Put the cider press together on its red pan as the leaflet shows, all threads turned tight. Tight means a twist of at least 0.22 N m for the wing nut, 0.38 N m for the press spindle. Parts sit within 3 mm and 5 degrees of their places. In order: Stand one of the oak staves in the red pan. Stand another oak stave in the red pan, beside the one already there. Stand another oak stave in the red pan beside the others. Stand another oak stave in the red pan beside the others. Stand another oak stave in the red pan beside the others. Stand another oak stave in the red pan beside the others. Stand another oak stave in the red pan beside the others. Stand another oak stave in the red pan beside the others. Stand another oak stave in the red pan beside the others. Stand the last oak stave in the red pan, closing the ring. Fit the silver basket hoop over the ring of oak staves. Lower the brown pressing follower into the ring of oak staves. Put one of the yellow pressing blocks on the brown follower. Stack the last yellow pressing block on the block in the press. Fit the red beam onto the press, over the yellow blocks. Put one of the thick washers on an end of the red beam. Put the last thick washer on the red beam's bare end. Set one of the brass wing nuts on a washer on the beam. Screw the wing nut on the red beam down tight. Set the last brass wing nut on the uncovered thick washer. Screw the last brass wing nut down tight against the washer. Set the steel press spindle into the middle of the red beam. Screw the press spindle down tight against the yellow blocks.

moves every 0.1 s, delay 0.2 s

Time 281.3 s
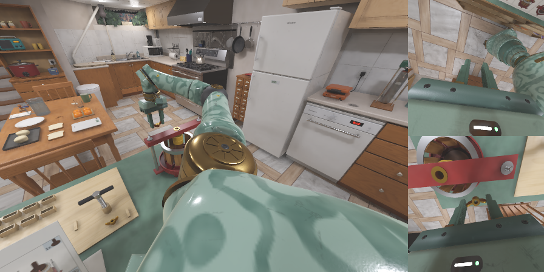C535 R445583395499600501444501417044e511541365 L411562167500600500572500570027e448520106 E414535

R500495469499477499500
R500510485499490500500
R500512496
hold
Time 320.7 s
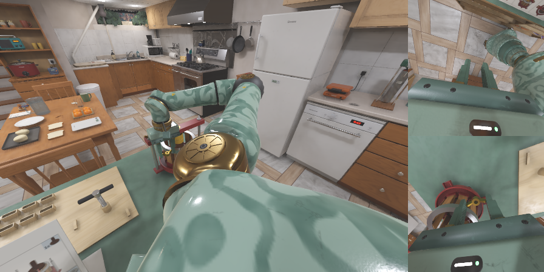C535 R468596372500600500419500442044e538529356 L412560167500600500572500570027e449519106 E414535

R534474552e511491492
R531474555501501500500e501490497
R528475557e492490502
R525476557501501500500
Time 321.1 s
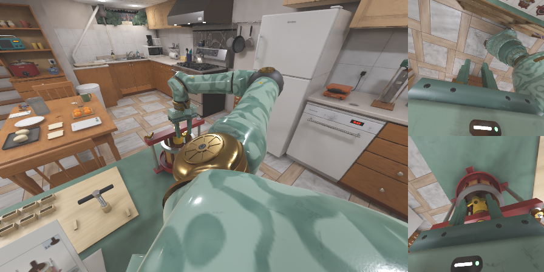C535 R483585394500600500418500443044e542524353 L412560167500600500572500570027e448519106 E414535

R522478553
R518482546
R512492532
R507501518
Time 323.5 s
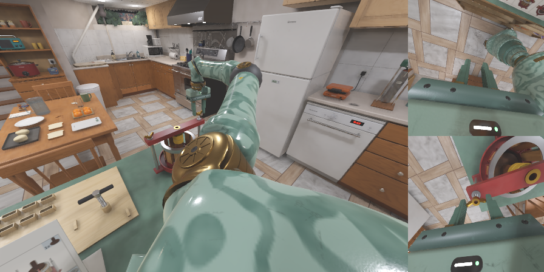C535 R494581422502600501417502444044e529524359 L412560167500600500572500570027e449519106 E414535

R501502500
R501503500
R501503499
R500503499
R500505500
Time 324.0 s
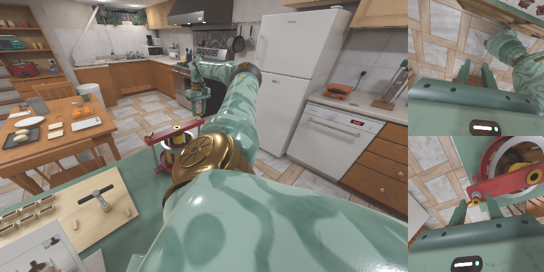C535 R495582422502600501417502444044e530524359 L412560167500600500572500570027e448519106 E414535

R500500500
hold
hold
hold
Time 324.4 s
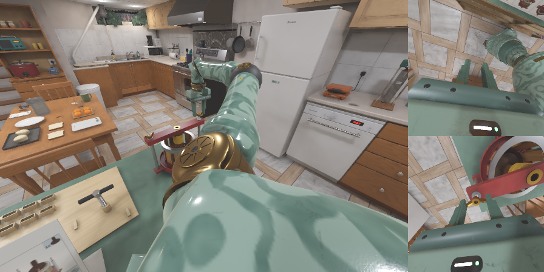C535 R495582422502600501417502444044e530524359 L412561167500600500572500570027e448519107 E414535

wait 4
R500501500
hold
hold
R500502500
hold
hold
R500501499
R500501500
R499502501
hold
R500501502
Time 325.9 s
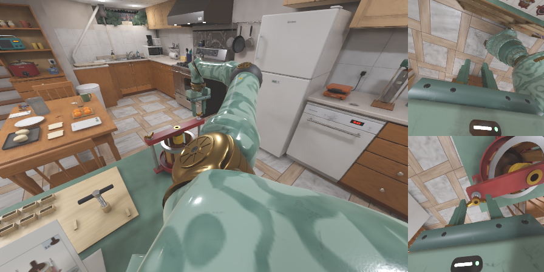C535 R494583422502600500417502444044e529524359 L412561167500600500572500570027e448519107 E414535

hold
R501502501
R502502500
hold
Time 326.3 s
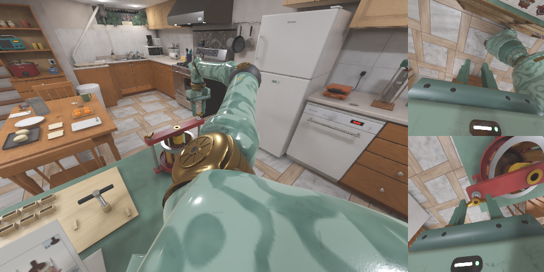C535 R494582422502600500417502444044e529524359 L412561167500600500572500570027e449519107 E414535

R502501499500500500500
R502501498
hold
R500502499
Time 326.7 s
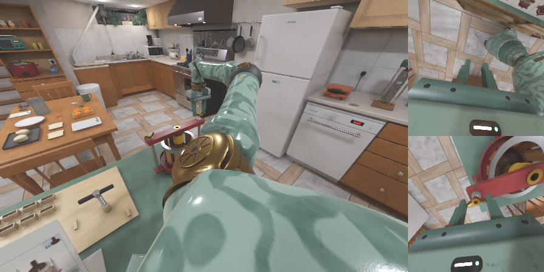C535 R495582422502600501417502444044e530524359 L412561167500600500572500570027e449519106 E414535

R498502499
R497502500
R497501500
R497502501
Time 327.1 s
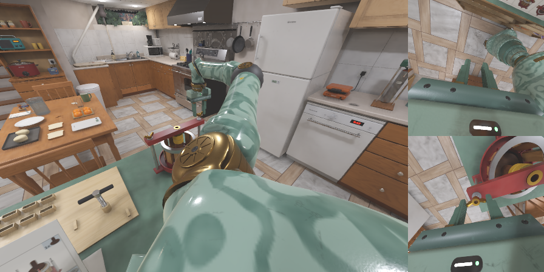C535 R495583421502600501417502444044e530524359 L412560167500600500572500570027e448519107 E414535

R499501502
R500500501
R501500500
R501501500
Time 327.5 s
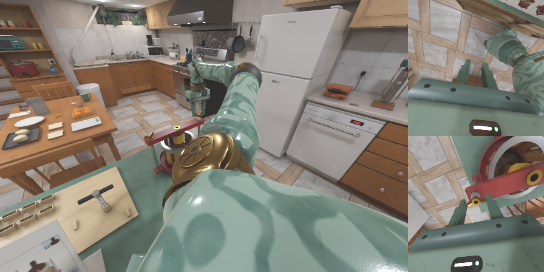C535 R494583422502600500417502444044e529524359 L412560167500600500572500570027e448519107 E414535

R500502500
hold
R500501500
R500502500
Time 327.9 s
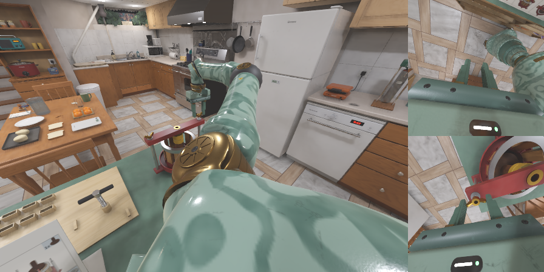C535 R494584422502600501417502444044e530525359 L412560167500600500572500570027e448519106 E414535

R500502500499500499500
R501501500
R501501500500500500500
R500502500
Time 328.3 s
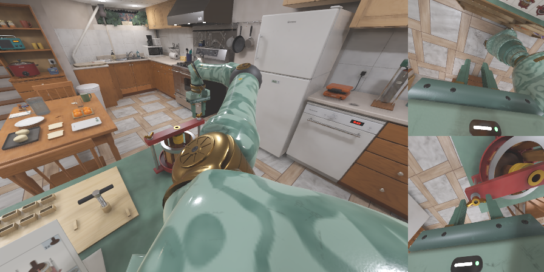C535 R494584422503600500417502444044e529525359 L412560167500600500572500570027e448519106 E414535

hold
R500501500
R500501500
R501502500
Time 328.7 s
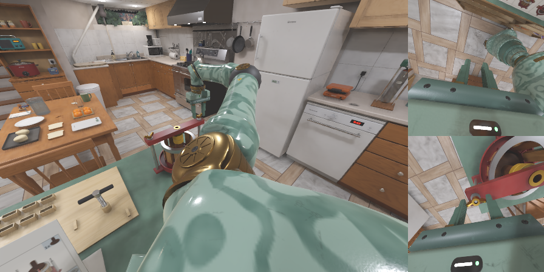C535 R494585422502600500417502444044e529525359 L412560167500600500572500570027e448519106 E414535

R500502500
R500501500
R500502500
R500503500
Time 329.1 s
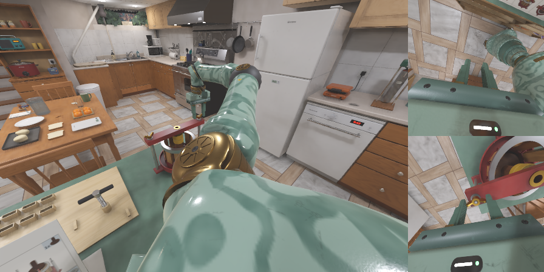C535 R494586422502600500417502444044e529525359 L412561167500600500572500570027e448519107 E414535

R500503500499500499500
hold
R500502500
hold
hold
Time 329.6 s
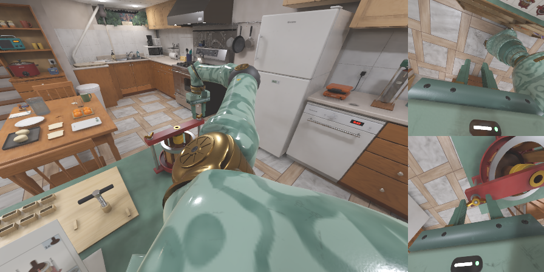C535 R494586422503600499417502444044e529525360 L412560167500600500572500570027e448519106 E414535

R500500500
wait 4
R500500500500502500500
R500500500500517500500
R500501500501536500500
R500501500501546499500
R500501500500548499500
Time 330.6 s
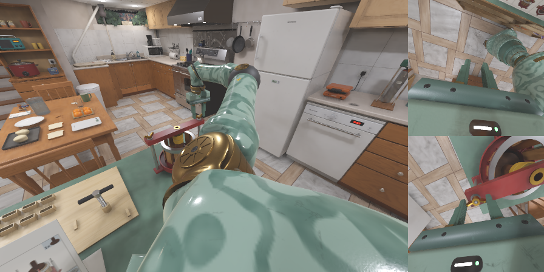C535 R494586422503600499409502459044e529525359 L412560167500600500572500570027e448519106 E414535

R500501500500548499500
R500501500500546498500
R500501500500530498500
R500501500500512499500
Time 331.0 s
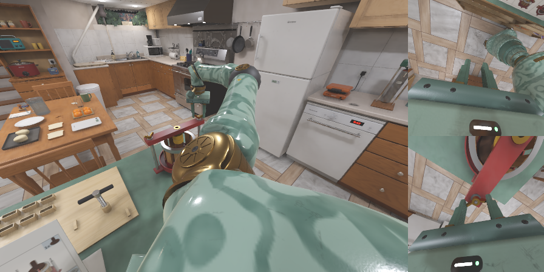C535 R494586422502600500404502526044e529525360 L412560167500600500572500570027e448519107 E414535

hold
hold
R500501500500500499518
hold
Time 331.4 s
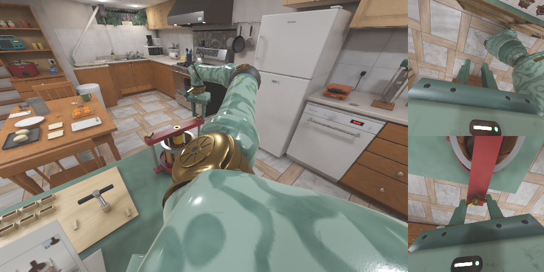C535 R494586422502600500410502544044e529525360 L412560167500600500572500570027e448519107 E414535

hold
hold
hold
R500499500500505500500
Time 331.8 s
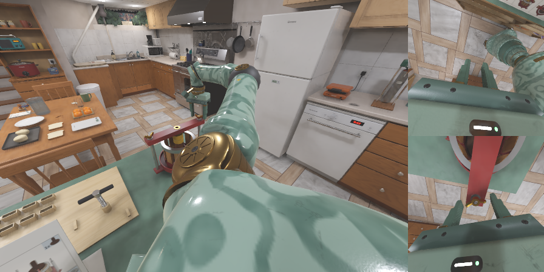C535 R494586422503600500410503544062e529525360 L412560167500600500572500570027e449519106 E414535

R500500500500511500500
R500500500500521500500e502505500
R500500499500529500500
R501501500500535500500
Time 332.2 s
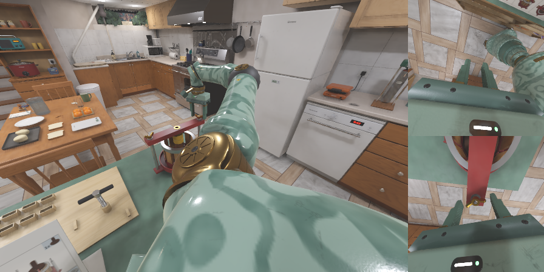C535 R494586422503600499419503558062e529526360 L412561167500600500572500570027e449519106 E414535

R501501500500538499500
R500501499500540499500
R500500499500541500500e502505500
R500500499501541500500
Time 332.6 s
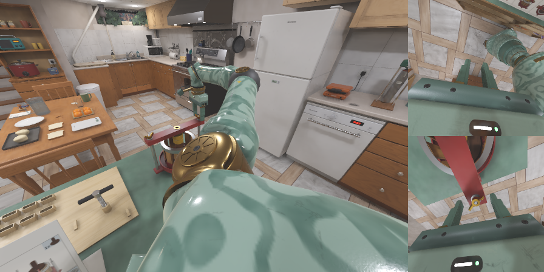C535 R494587421503600499460502592062e529527360 L412561167500600500572500570027e448520106 E414535

R500501500500541499500
R500501500500538499500
R500501500500534500500
R500500499500525500500
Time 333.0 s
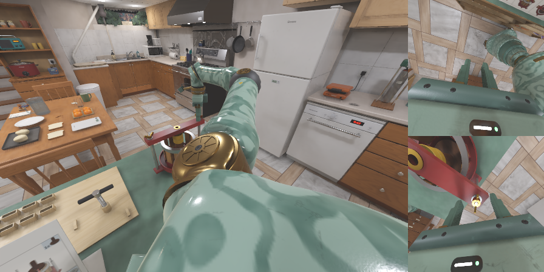C535 R494587421502600499517501598062e530528360 L412560167500600500572500570027e449519106 E414535

R500500499500517500500
R500500500500509500500
hold
hold
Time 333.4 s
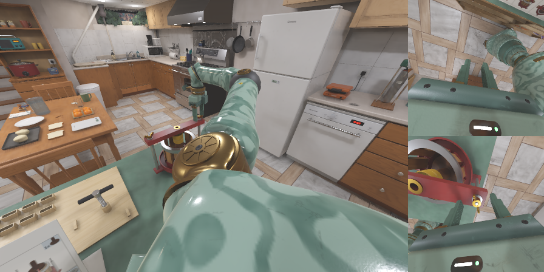C535 R494587421502600499544500590062e530529360 L412560167500600500572500570027e449519106 E414535

hold
R500499499500500500486
hold
hold
hold
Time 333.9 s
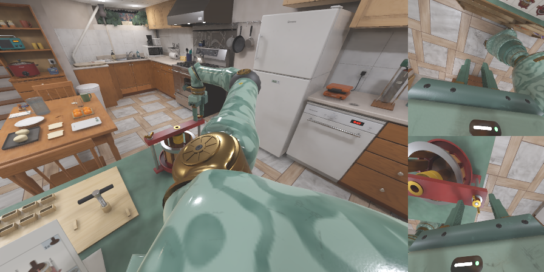C535 R494587421502600499544500590048e530529360 L412560167500600500572500570027e449519106 E414535

R501500498e503504500
R503500495
R505499491
R508499488
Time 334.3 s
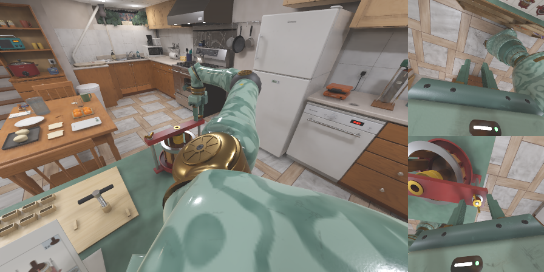C535 R494588420502600499544500590048e531530359 L412561167500600500572500570027e449519106 E414535

R508499485500498500500
R506500483500494500500
R502500483500491500500
R497500483499490500500
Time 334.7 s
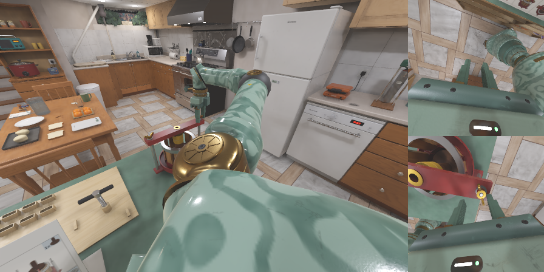C535 R497587415502600500541500591048e538528356 L412561167500600500572500570027e448519106 E414535

R493499485499490500500
R488499491499490500500
R485500497500490500500
R484501501500489500500
